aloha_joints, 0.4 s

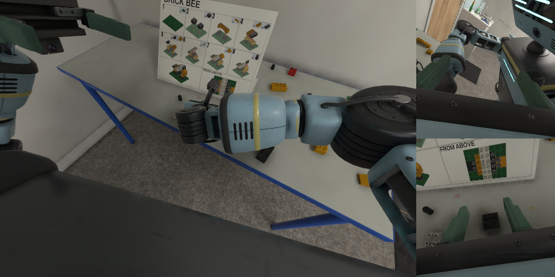R joints 119 -6 -107 89 -151 86 107, 581 105 64, 84 -1 -54, -1 -100 0, 57. L joints 68 52 2 118 -36 78 -19, 377 223 361, -16 -98 -7, -94 13 33, 110. Torso joints 317. Base. Camera 209 18 453, 52 14 -84, 26 -97 0
[1.179, 0.906, 0.031, 2.056, -0.628, 1.365, -0.326, 1.00, 2.072, -0.103, -1.868, 1.548, -2.635, 1.503, 1.872, 0.52, 0.317, 0.000, 0.000, 0.000]

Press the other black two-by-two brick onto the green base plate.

[1.181, 0.906, 0.031, 2.056, -0.627, 1.365, -0.325, 1.00, 2.032, -0.117, -1.913, 1.519, -2.673, 1.492, 1.926, 0.52, 0.316, 0.000, 0.000, 0.000]
